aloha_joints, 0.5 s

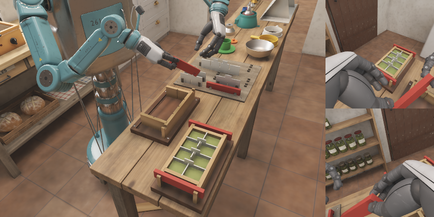R joints 45 16 -39 115 27 -80 94, 519 10 1062, 12 78 -62, 94 -29 -19, 7, tips 15 36 125, 25 57 126, 6 58 125. L joints 97 45 -95 88 110 -45 34, 552 118 1068, -30 -57 -77, -95 27 16, 25, tips 15 -27 125, 24 -67 126, 7 -67 125. Torso joints 343. Base. Camera 1071 -518 1479, -59 50 -63, 68 73 -6
[1.694, 0.791, -1.660, 1.533, 1.926, -0.778, 0.593, 0.26, 0.015, -0.027, 0.125, 0.024, -0.067, 0.126, 0.007, -0.067, 0.125, 0.792, 0.281, -0.688, 2.000, 0.470, -1.399, 1.640, 0.07, 0.015, 0.036, 0.125, 0.025, 0.057, 0.126, 0.006, 0.058, 0.125, 0.343, 0.000, 0.000, 0.000]

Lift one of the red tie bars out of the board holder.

[1.701, 0.796, -1.645, 1.515, 1.945, -0.808, 0.571, 0.26, 0.015, -0.027, 0.125, 0.024, -0.067, 0.126, 0.007, -0.067, 0.125, 0.791, 0.281, -0.688, 2.002, 0.470, -1.400, 1.641, 0.00, 0.017, 0.053, 0.118, 0.022, 0.046, 0.122, 0.006, 0.050, 0.121, 0.343, 0.000, 0.000, 0.001]
